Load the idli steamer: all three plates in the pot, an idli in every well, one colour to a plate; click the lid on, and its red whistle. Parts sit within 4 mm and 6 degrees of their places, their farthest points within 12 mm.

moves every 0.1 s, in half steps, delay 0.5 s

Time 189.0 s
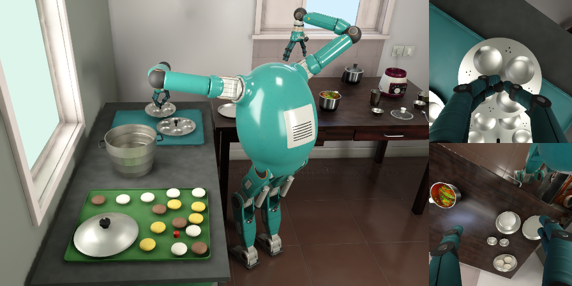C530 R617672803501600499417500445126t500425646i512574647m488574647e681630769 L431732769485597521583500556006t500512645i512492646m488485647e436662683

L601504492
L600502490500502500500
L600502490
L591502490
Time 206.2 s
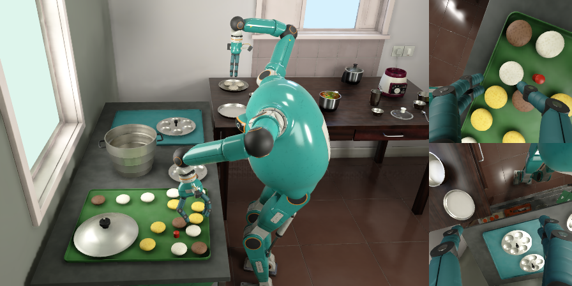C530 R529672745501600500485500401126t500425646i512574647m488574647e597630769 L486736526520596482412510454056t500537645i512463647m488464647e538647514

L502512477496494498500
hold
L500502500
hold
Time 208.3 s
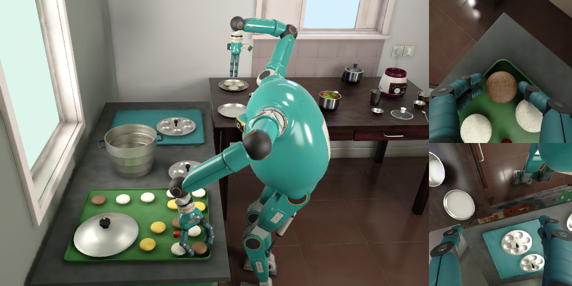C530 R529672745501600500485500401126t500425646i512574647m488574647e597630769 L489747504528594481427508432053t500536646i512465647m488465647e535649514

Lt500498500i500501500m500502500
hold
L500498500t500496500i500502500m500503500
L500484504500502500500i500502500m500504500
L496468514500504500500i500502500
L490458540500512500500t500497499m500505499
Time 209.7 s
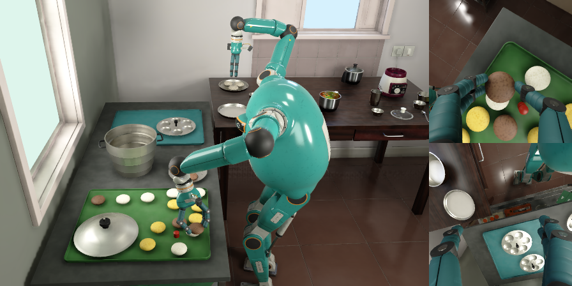C530 R529672745501600500485500401126t500425646i512574647m488574647e597630769 L485736523523594475414507449045t500532645i512471646m488467647e535648514

L487494607501534498500
L490494606500534500500
L495496606502534501500
L498494607503534499500
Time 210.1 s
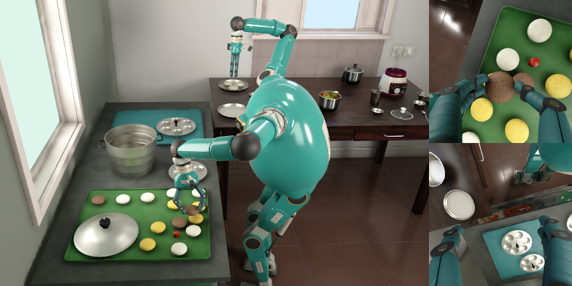C530 R529672745501600500485500401126t500425646i512574647m488574647e597630769 L480734546515594470404507474045t500532645i512472646m488467647e523654516

L501494606501534498500e417520565
L504496605500534500500
L505494606502534501500
L510494606503534499500
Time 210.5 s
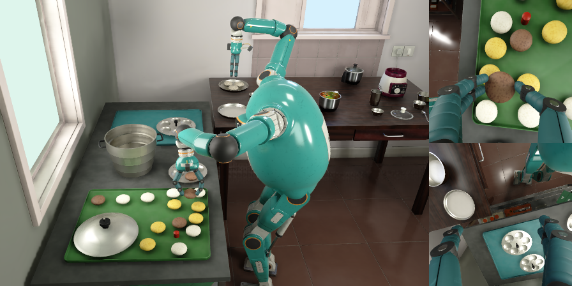C530 R529672745501600500485500401126t500425646i512574647m488574647e597630769 L478733570507594467400507500045t500532645i512472646m488467647e505659524

L512494607501532498500
L513496603500532500500e444494604
L513498599502532501500e456480603
L514504588503528499500e468492591
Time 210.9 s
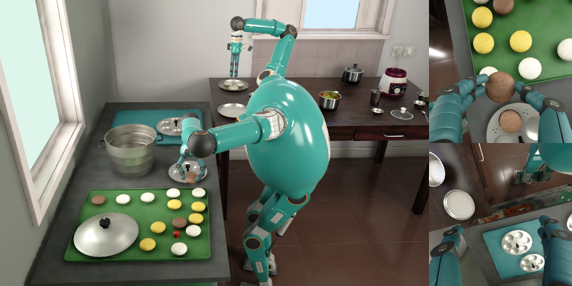C530 R529672745501600500485500401126t500425646i512574647m488574647e597630769 L478731594498594466404507526045t500532645i512472646m488467647e487664540

L513512577501524498500
L508516554500518500500
L503520530502510501500
L502514510
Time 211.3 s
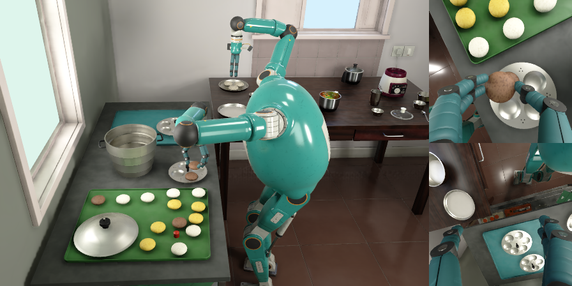C530 R529672745501600500485500401126t500425646i512574647m488574647e597630769 L481730617489594467413507550045t500532645i512472646m488467647e475663563

L501506503
hold
hold
L500512500
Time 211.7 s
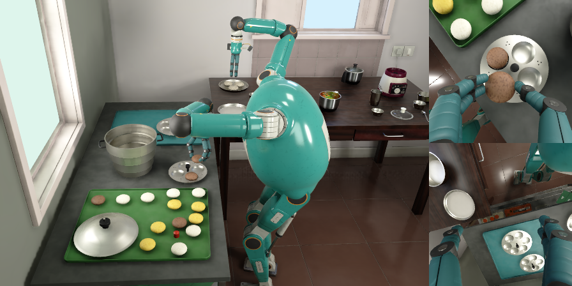C530 R529672745501600500485500401126t500425646i512574647m488574647e597630769 L483734629485594469421508561045t500532645i512472646m488467647e471666576

L498524499
L498536499
L497542501500502500500
L500538500
L500526500500500500500
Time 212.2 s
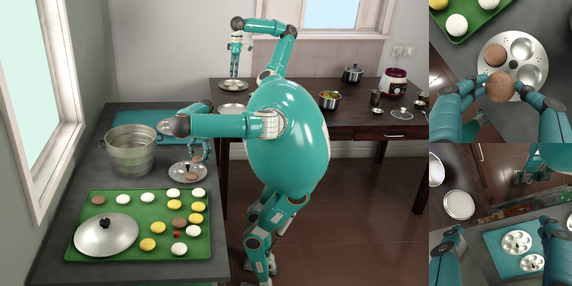C530 R529672745501600500485500401126t500425646i512574647m488574647e597630769 L483735630485594470421507561045t500532645i512472646m488467647e471667577

L500514500
hold
hold
Lm500504500
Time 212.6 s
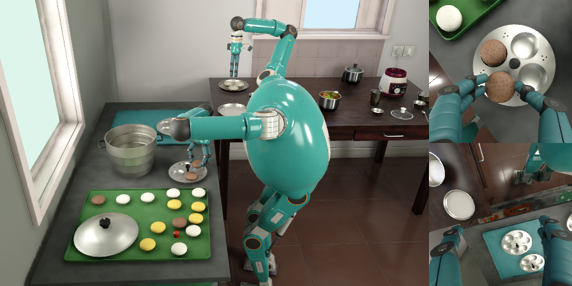C530 R529672745501600500485500401126t500425646i512574647m488574647e597630769 L483743630485594470422508562045t500532645i512472646m488467647e471673577

Lt500499500m500501500
Lt500501500i500499500m500499500
Lt500502500i500497500m500498500
Lt500504500i500496500m500497500
Lt500505500i500495500m500496500
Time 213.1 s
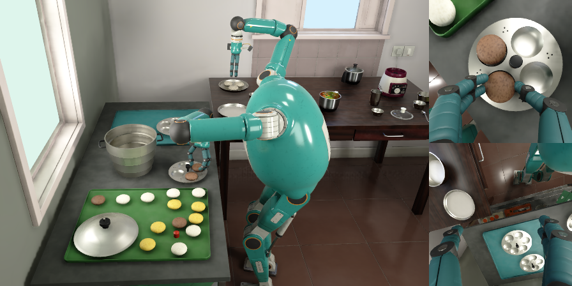C530 R529672745501600500485500401126t500425646i512574647m488574647e597630769 L483745630485594470421507561045t500532645i512472646m488467647e471674577

Lm500498500
Lt500504500
L500498500t500503500
L498484499t500503500
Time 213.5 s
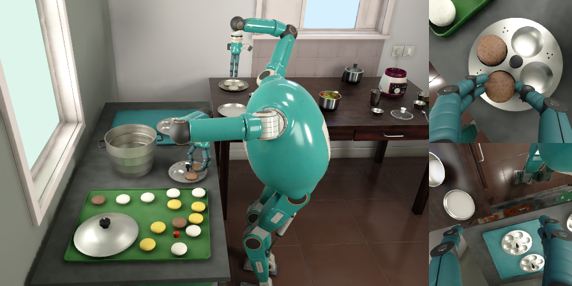C530 R529672745501600500485500401126t500425646i512574647m488574647e597630769 L483745630485594470421507561048t500533645i512470646m488465647e471674577

L496468494t500501500i500498500
L491452481498498499500
L483444461498496499500t500499500i500498500
L472458436497496501500e520458430
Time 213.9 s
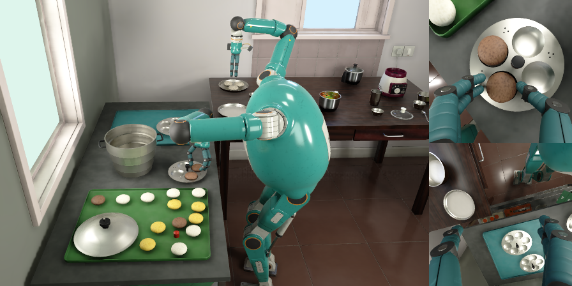C530 R529672745501600500485500401126t500425646i512574647m488574647e597630769 L483745630485594470421507561054t500537645i512466646m488463647e471674577

L465478415497494501500
L462492407497492501500
L463502405497492501500
L469504401495492502500
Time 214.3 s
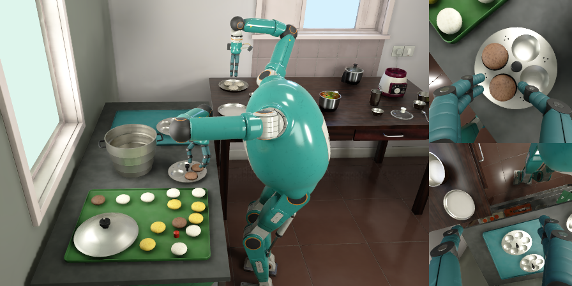C530 R529672745501600500485500401126t500425646i512574647m488574647e597630769 L481737627486594469421508560057t500538645i512465646m488463647e472667571

L473504401495492502500
L476504400497492501500
L481506398497492501500e562482434
L488506399495492502500
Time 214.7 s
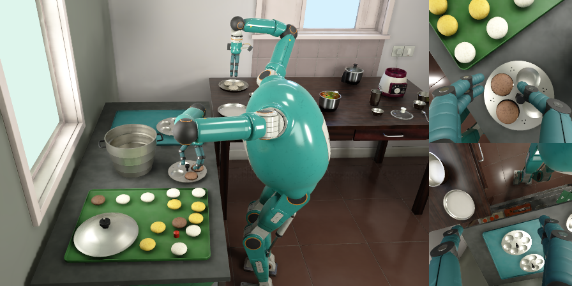C530 R529672745501600500485500401126t500425646i512574647m488574647e597630769 L473733608487593467418508556057t500538645i512464646m488463647e480663551

L492504399495492502500
L496506396497492501500
L499504398497492501500
L505504401496492503500
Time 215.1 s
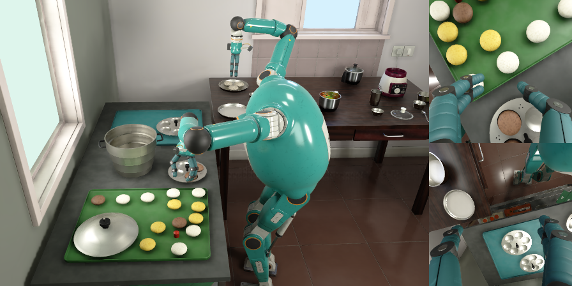C530 R529672745501600500485500401126t500425646i512574647m488574647e597630769 L468734586488593464414509551057t500538645i512464646m488463647e493660534

L507504400496492503500
L510508408496492500500
L508512422496494500500
L505518447
